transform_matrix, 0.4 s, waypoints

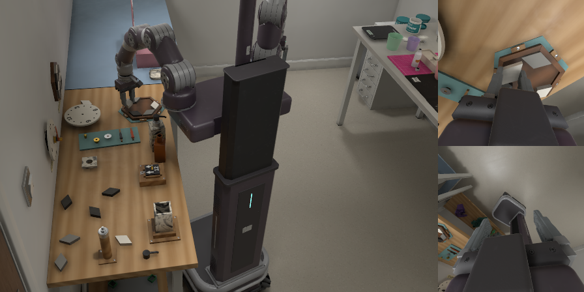R 246 -365 276, 0 0 -100, -68 -73 0, 94. L 531 228 56, -1 0 -100, 20 -98 -1, 35. Base. Camera -1233 800 1336, 65 -40 -64, -49 -87 5
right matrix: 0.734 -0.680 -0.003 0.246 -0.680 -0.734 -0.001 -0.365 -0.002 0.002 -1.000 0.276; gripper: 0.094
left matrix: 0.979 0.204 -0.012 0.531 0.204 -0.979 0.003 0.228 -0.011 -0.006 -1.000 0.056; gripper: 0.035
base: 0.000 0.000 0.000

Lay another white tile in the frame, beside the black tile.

right matrix: 0.734 -0.680 -0.003 0.246 -0.680 -0.734 0.000 -0.365 -0.002 0.002 -1.000 0.276
left matrix: 0.979 0.204 -0.010 0.532 0.204 -0.979 0.003 0.228 -0.009 -0.005 -1.000 0.055; gripper: 0.027
